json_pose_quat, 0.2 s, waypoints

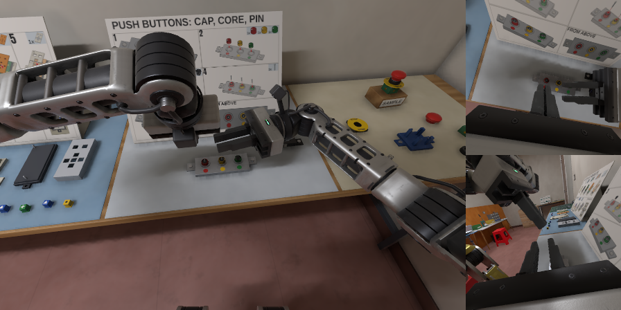R 440 26 104, -30 95 -5, 95 30 0, 20. L 423 83 134, 42 5 -91, 13 -99 0, 2. Base. Head 0 50. Camera 117 0 445, 64 0 -77, 0 -100 0
{"right": {"position": [0.440, 0.026, 0.104], "rotation": [0.555, -0.428, -0.584, -0.409], "gripper": 0.020}, "left": {"position": [0.423, 0.083, 0.134], "rotation": [0.013, -0.974, -0.065, -0.215], "gripper": 0.002}, "base": [0.000, 0.000, 0.000], "head": [0.000, 0.872]}

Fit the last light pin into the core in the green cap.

{"right": {"position": [0.440, 0.017, 0.104], "rotation": [0.541, -0.458, -0.576, -0.408]}, "left": {"rotation": [0.013, -0.974, -0.065, -0.216], "gripper": 0.000}}
